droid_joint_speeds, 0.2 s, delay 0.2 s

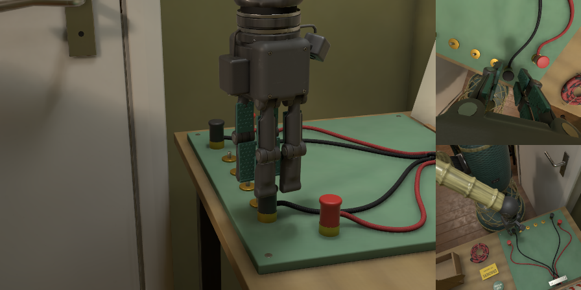R joints 152 16 35 119 -37 -52 48, 593 -52 59, 1 0 -100, 8 -100 0, 34. Torso joints 396. Camera 355 -621 323, 29 89 -36, 95 -31 -2

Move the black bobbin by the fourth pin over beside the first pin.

[-0.02, -0.02, -0.02, 0.02, -0.01, 0.05, 0.01, 0.70, 0.000]
